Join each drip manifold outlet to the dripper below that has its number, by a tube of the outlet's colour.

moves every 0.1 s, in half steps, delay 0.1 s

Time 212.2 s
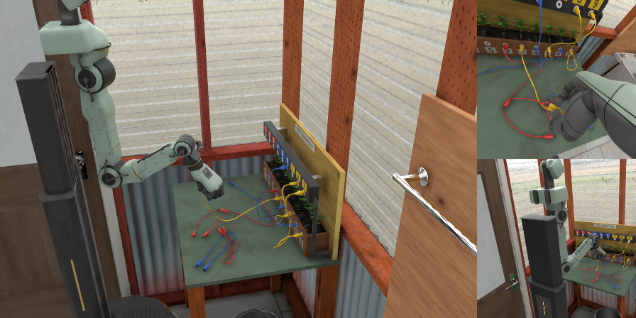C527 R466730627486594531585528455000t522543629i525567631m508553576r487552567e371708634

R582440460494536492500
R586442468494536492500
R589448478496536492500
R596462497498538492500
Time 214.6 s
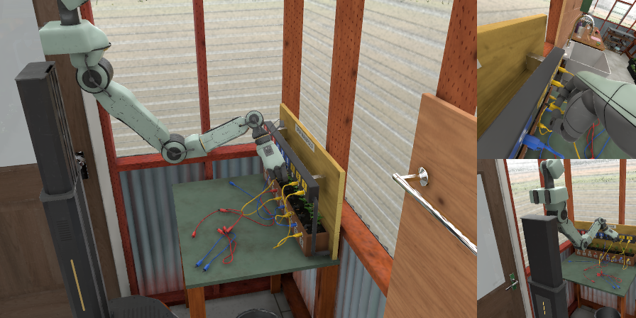C527 R538715631531594515518510402000t522543629i525567631m508553576r487552567e429685642

R510500502
R508500500
R508498500
R508496500
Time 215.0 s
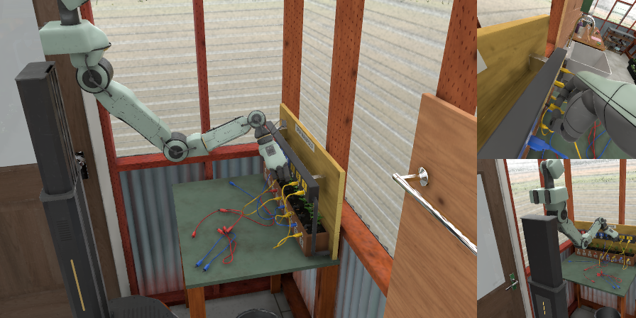C527 R540715631531594515518510402000t522543629i525567631m508553576r487552567e430684643

R508498500
hold
hold
hold
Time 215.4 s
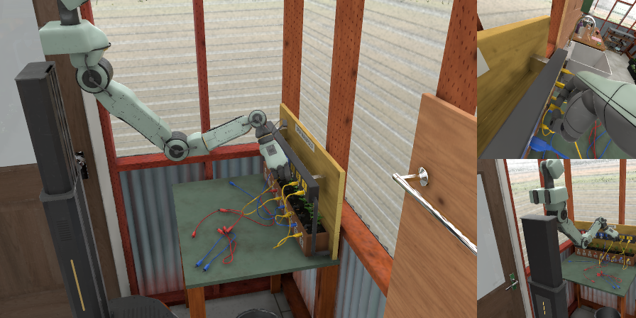C527 R540715631531594515518510402000t522543629i525567631m508553576r487552567e431683643

R506496498
R508494498
R512496501
R514496501t505522487m500501500
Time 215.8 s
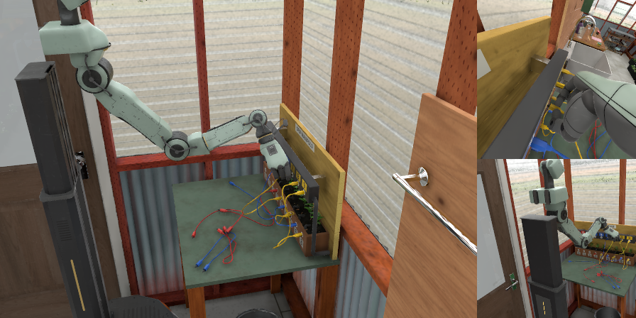C527 R541715631530594515518510402000t522543629i525567631m508553576r487552567e432682643

R518494503
R522494503
R526494505
R524496505
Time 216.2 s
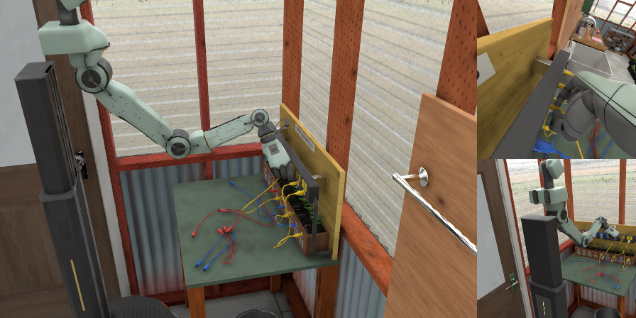C527 R543714632530594515518510402000t521543628i525568632m508554576r487552567e434681643

R524496505t505522487
hold
hold
hold
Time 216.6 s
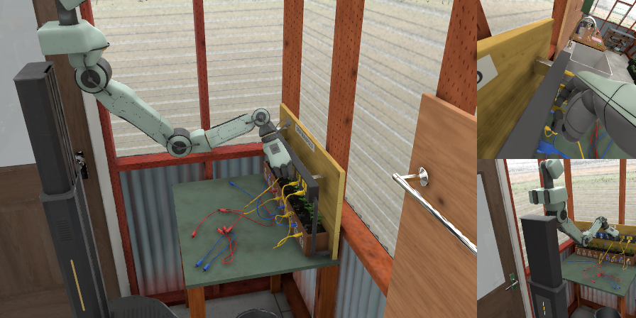C527 R544714632530594515517510402000t518543628i524568632m508554576r487552567e435679643

hold
R512500501
R506502498
R500502498
R498504498
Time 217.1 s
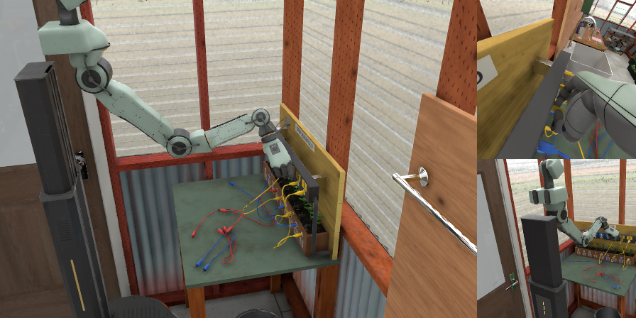C527 R544714632531594515518510402000t518543628i525568632m508554576r487552567e434680643

R498504498
R498502498
R498502498
hold
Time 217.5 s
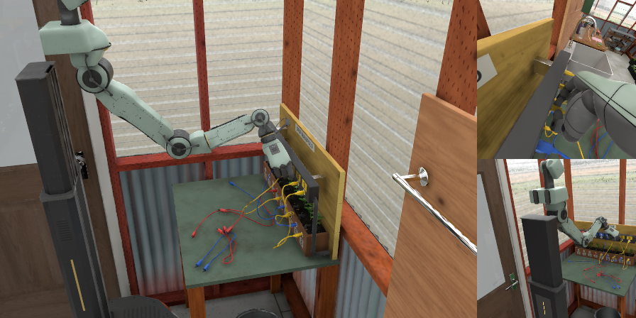C527 R543714632531594515518510402000t519543628i525568632m508554576r487552567e434681643

hold
R500502498t503511495i502487493
R502502498t499500500i500499500
Rt500499500i500501500
hold
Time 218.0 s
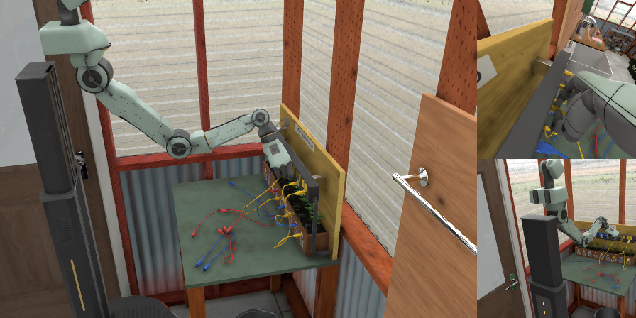C527 R543714632531594515518510402001t518541628i525568632m508554576r487552567e434681643

Rt501499500i500502500
Ri500502500
R496500500t501495500i500506500m500500501r500500501
R492494502t502491501i499509499m500499506r500498505
R486484505498496500500t503492501i499507499m500500507r500499506
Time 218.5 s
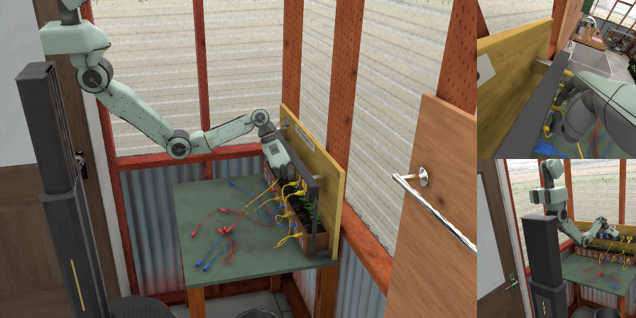C527 R543714632531594515518510402009t520536628i524575632m508554578r487551569e433681643

R477476511494490500500t502497500i499503499m500500507r500499506
R462472530486480503500t501501500m500500506r500499506
R447470552480468505500t501502500m500499505r500498505
R438478577478454509500m500499504r500498504
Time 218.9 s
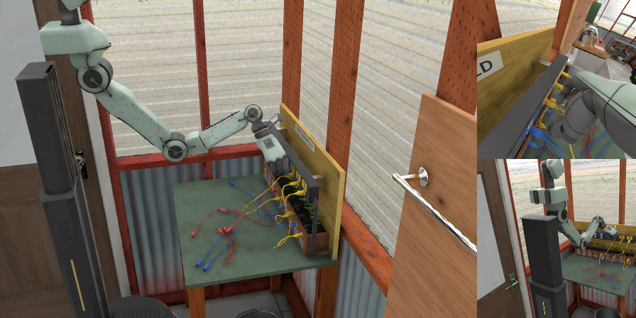C527 R535708638527596510533501405013t522534629i523578631m508553587r487549578e426686646

R432494591477446515500t500501500
R437514597481440517500
R445532595487438519500
R451550592493436522500m500500501
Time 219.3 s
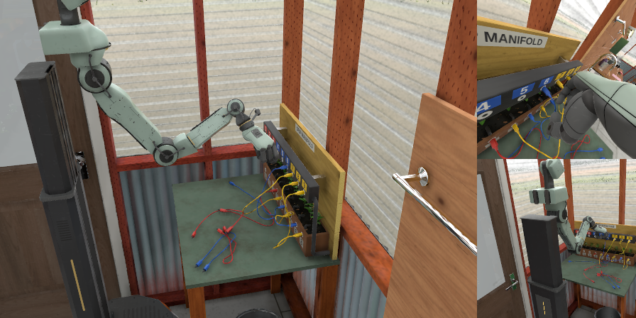C527 R522709656514599505566494425012t522535629i523578631m508553589r487548579e417692650

R456562590499436522500
R458572586507438520500
R460578584511440521500
R460582582515440517500
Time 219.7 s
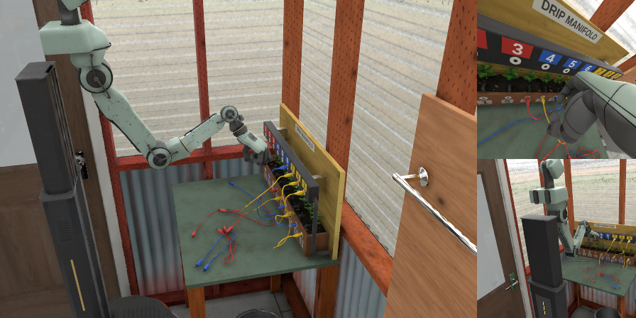C527 R510726677493599508595509469011t522535629i523578631m508553590r487548579e408697651

R458582582521442513500
R456580580524444509500
R454578580524444505500
R452576584524448499500
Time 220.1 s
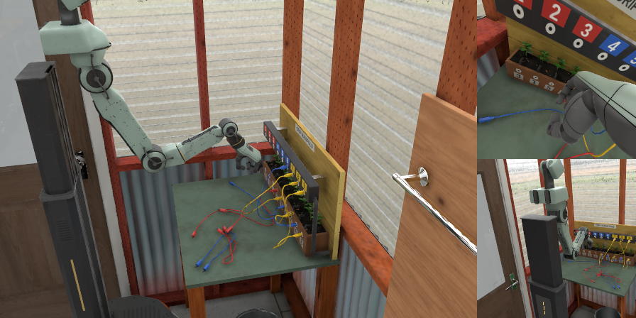C527 R499743696480597516597518514011t522535629i523578631m508553590r487548579e403700649

R450576586522452495500
R450574586520456491500
R450572582521460489500
R454568572518468491500
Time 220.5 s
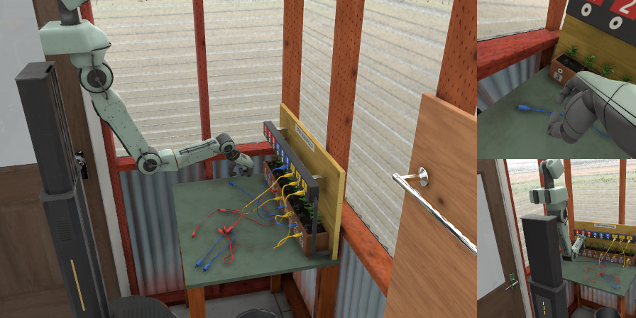C527 R490757713479595521589510545011t522535629i523578631m508553590r487548580e399701649

R461560558514476493500
R472550541510486494500
R481540527506492496500
R489524513504496498500
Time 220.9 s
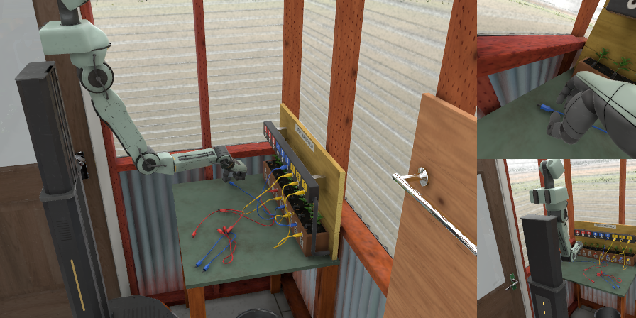C527 R482770724479594526580501560011t522535629i523578631m508553590r487548580e396702650

R496512506
hold
R500502500
hold
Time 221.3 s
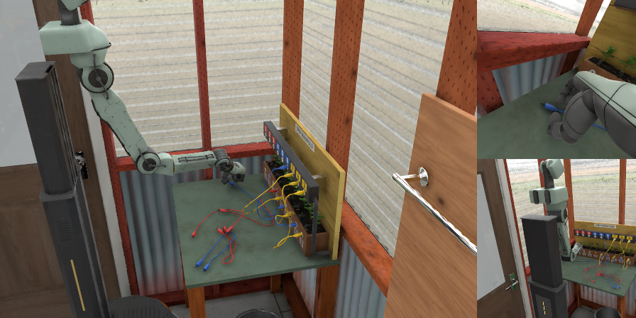C527 R481772725479594527579500561011t522535629i523578631m508553590r487548580e396702651

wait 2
R504506510
R509514518
R511520521500502500500
R509526518
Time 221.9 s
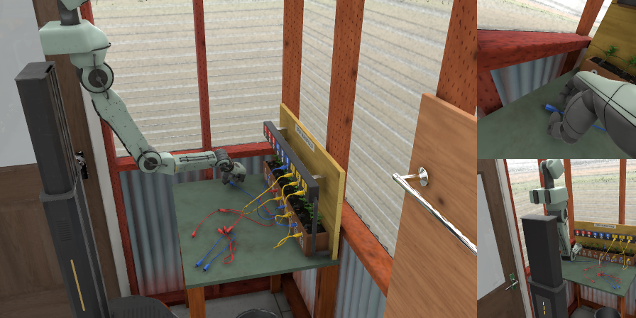C527 R483774728479594527580500561011t522535629i523578631m508553590r487548580e400700653

R503526512
R500522504
R500516500
R502510500
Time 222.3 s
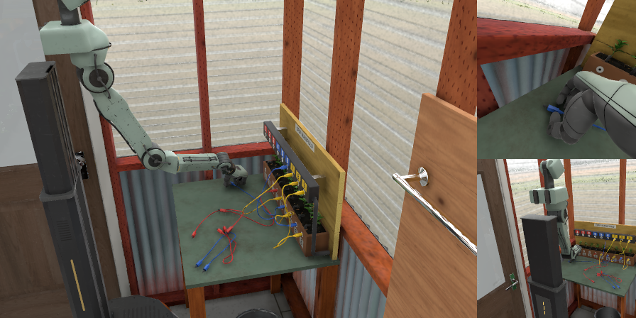C527 R483780730479594527580500560011t522535629i523578631m508553590r487548580e402699655

R500506500
R500504500
hold
hold
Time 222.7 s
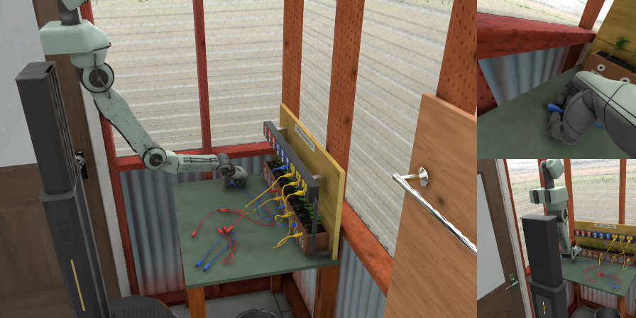C527 R484781730480594527580500560011t522535628i523578631m508553590r487548580e403698655

R500500500t500501500i500498500
R500496500t500504500i500495500
R500494500
Rt500503500i501495500
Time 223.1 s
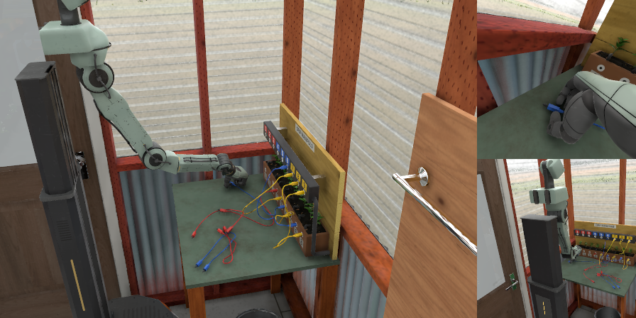C527 R484780730480594527580500560006t522538628i524574631m508553590r487548580e402699655

R498498500t500502500i501495500
Ri501495500
R500498500t500502500i500495500
Rt500503500i500495500
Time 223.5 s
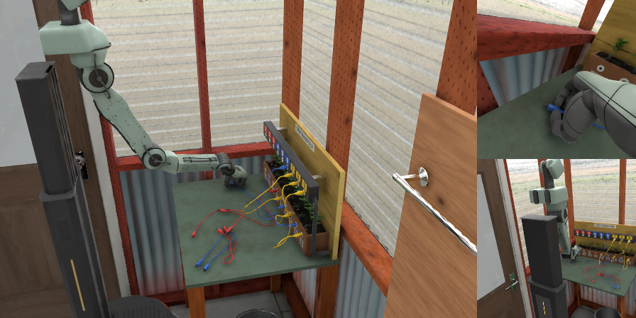C527 R483780730480594527580500560002t522540629i525569631m508553590r487548580e402699655

R500496500t500504500i501495500
R500494500t500504498i501496497m500500499
R500490500t502513492i503488491m500500496r500501497
R500486500t503521487i504481485r500500496
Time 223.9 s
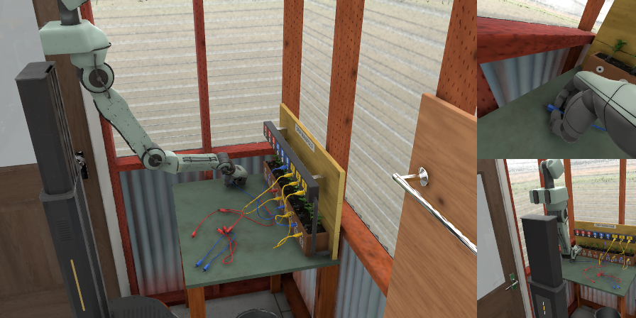C527 R483778730480594527580500560000t522541629i526567631m508553588r487548579e401699654

R500480500t503522487i503479485m500500496
R500480500m500500496r500500497
R500486500m500500496r500500497
R500494500m500500496r500500497
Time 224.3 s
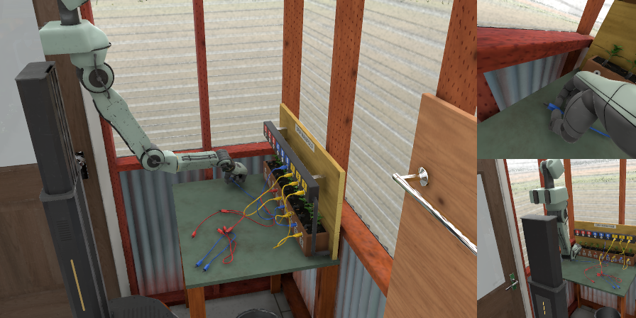C527 R483775730480594527580500560000t522542628i525567631m508553583r487549575e400700654

R500496500m500500496r500501497
R500498500m500500496r500501497
hold
Rm500501497r500501497
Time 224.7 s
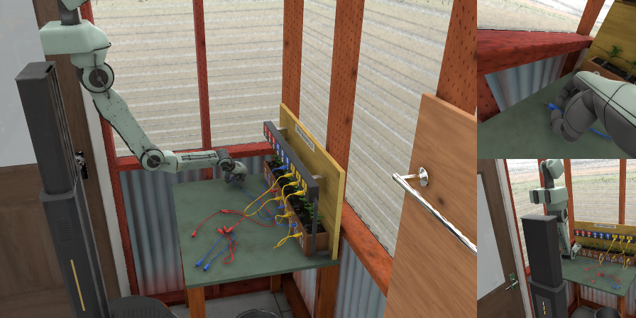C527 R483774730480594527580500560000t522542628i525567631m508553578r487549570e400700654

R500498500
R506484496500504502500
R512468491500508506500r500502499
R525456477495518514500
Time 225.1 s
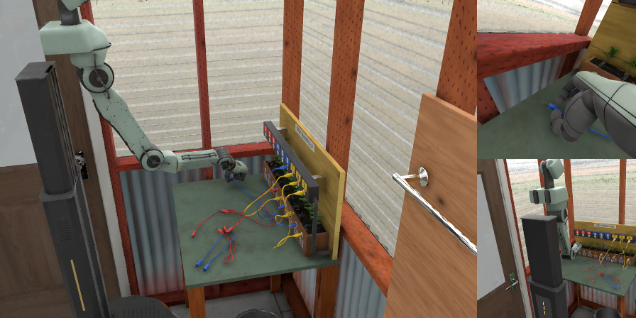C527 R485771729479594528582502557000t522542628i525567631m508554576r487551568e400700653

R538450464491528520500
R546444452487540523500
R549442444483550527500
R549440444479556523500
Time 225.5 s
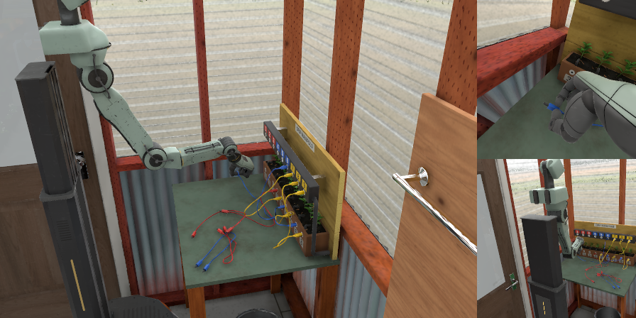C527 R492760721472592527592518536000t522542628i525567631m508554576r487552567e404698653

R545440446477556519500
R543438446475558513500
R543436446476560507500
R541436448478560503500
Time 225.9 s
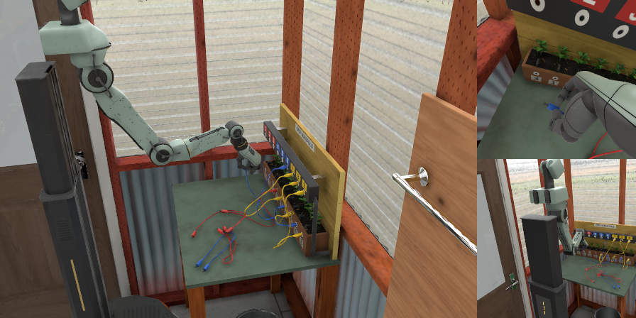C527 R503745707473593525593532483000t522542628i525567631m508554576r487552567e412694657

R540436450480560499500
R538440450482560493500
R534444452487562489500
R530448453491562488500
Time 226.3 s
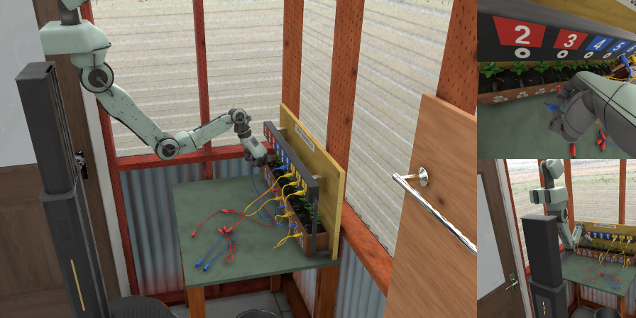C527 R512732696489596524576524439000t522542628i525567631m508554576r487552567e417690661

R528450455493560486500
R526452457495560482500
R522456461497558478500
R520460467499552478500
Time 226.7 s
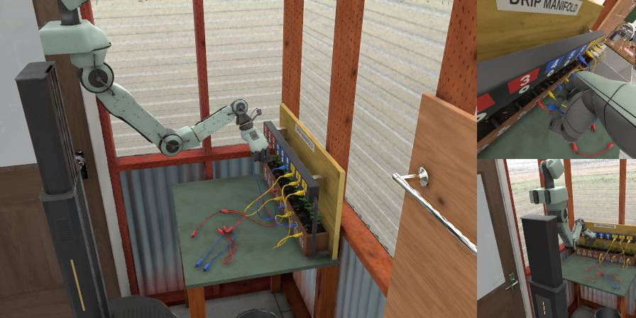C527 R518723687510597522547515413000t522542628i525567631m508554576r487552567e420687662

R519466473499544482500
R521474483499532486500
R520482491498522490500
R514490495500512494500
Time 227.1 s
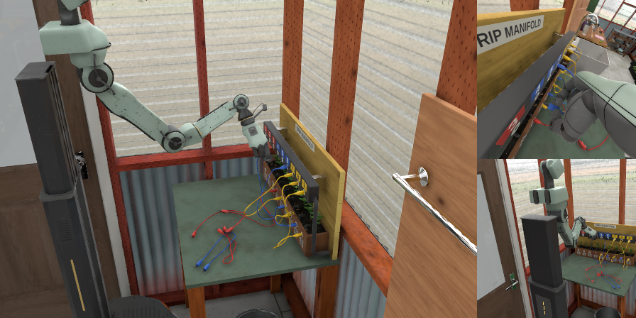C527 R524715682529594516520510402000t522542628i525567631m508554576r487552567e423684665

R508496498500504498500
R506498500
hold
hold
